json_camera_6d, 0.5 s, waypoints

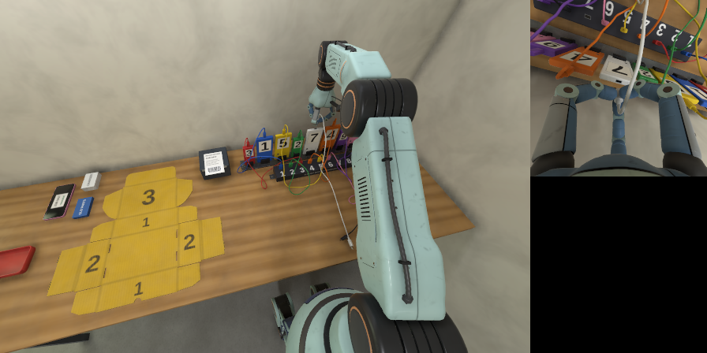R 209 -220 816, 2 61 80, -100 2 0, 6, tips 0 -11 131, 10 4 131, -9 5 131. Base. Camera 1509, 0 -58 -82
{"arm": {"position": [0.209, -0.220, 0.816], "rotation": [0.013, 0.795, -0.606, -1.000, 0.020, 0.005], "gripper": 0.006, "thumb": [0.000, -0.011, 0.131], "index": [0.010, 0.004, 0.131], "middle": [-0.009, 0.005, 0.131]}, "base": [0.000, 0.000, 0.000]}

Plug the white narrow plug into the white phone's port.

{"arm": {"position": [0.211, -0.206, 0.829], "rotation": [-0.287, 0.748, -0.598, -0.958, -0.222, 0.182], "gripper": 0.000, "thumb": [0.001, -0.005, 0.127], "index": [0.001, -0.001, 0.124], "middle": [-0.003, 0.001, 0.127]}, "base": [0.000, 0.000, 0.000]}
